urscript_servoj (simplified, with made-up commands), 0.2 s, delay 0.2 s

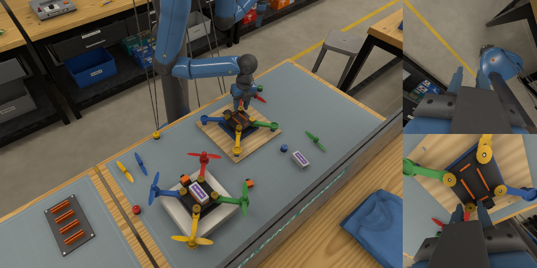R joints -11 -23 127 0 -104 64, 288 -176 884, 0 0 -100, -80 -60 0, 33. L joints 67 -9 121 0 -112 -57, 191 480 910, 0 0 -100, 18 -98 0, 33. Torso joints 748. Base. Camera 437 -993 1720, -23 58 -78, 93 38 0
right: servoj([-0.1866, -0.3969, 2.2207, -0.0008, -1.8190, 1.1092])
right: rq_move(165)
left: servoj([1.1744, -0.1599, 2.1168, -0.0007, -1.9580, -0.9948])
left: rq_move(165)
set_torso([0.748])
set_base([0.000, 0.000, 0.0000])

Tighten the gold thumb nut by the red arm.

right: servoj([-0.1811, -0.3988, 2.2239, 0.0037, -1.8209, 0.2411])
set_base([0.000, 0.000, 0.0002])
